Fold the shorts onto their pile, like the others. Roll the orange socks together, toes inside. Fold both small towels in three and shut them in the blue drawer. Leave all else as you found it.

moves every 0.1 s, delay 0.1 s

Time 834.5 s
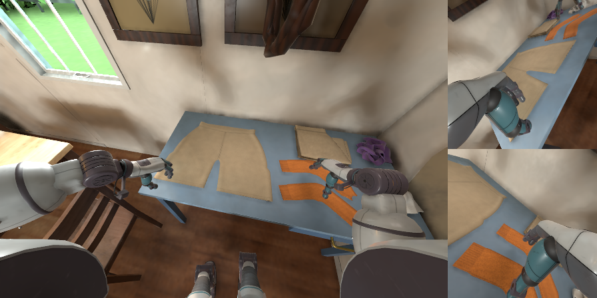C552 R611654330500600500500500600119t521486652i530630654m506630655e603645200 L433647326500600500435500424048t522476653i529408655m506408655e331561236 E500552

B530525501
B526522501
B521518501
B517514501
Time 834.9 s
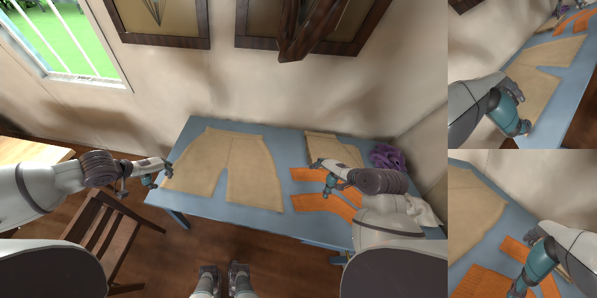C552 R611654330501600500500500600119t521486652i530630654m506630655e603645200 L433647326500600500435500424048t522476653i529408655m506408655e331561236 E500552

B512511501
B508507500
hold
hold
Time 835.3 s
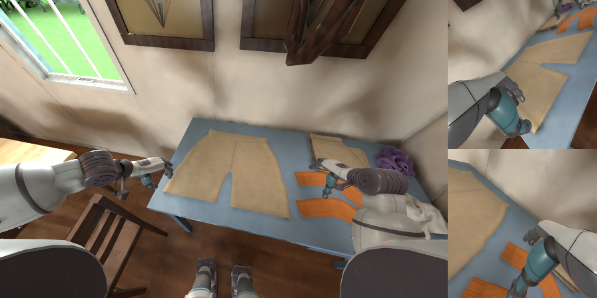C552 R611654330500600500500500600119t521486652i530630654m506630655e603645200 L433647326500600500435500424048t522476653i529408655m506408655e331561236 E500552

hold
hold
hold
hold
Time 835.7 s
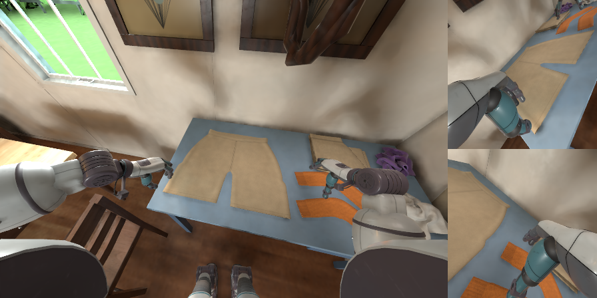C552 R611654331500600501500499600119t521486652i530630654m506630655e603645201 L433647326500600500435500424048t522476653i529408655m506408655e330561237 E500552

R492499505500499500500t500501501i500499501m500498500
R483499510500498500500t500505501i500495501m500495500 L500500501500501500500
R473499517500497500500t500508501i500492501m500492500 L500500502
R465500522500497500500t500511501i500491500m500490500 L500500503500502500500
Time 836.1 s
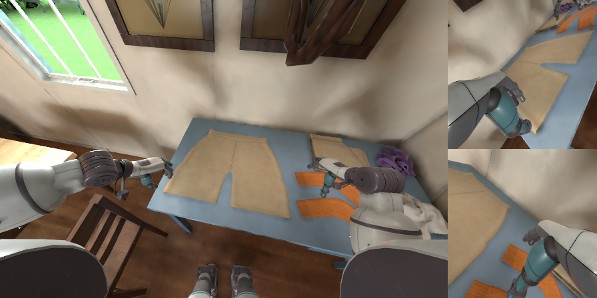C552 R608654332500600501499499600119t521487652i530627654m506628654e603645203 L433647326500600500435500424048t522476653i529408655m506408655e331561237 E500552

R458500527500496500500t500512501i500495499m500489500 L500501504500502500500
R454499530500495500500i500497498m500489500e487511535 L500501504500503500500
R453499531500495500500t500504499i500496499m500489500 L500502504500503500500
R453499530500495500500t500501498i500493499m500489500 L499502504500503500500
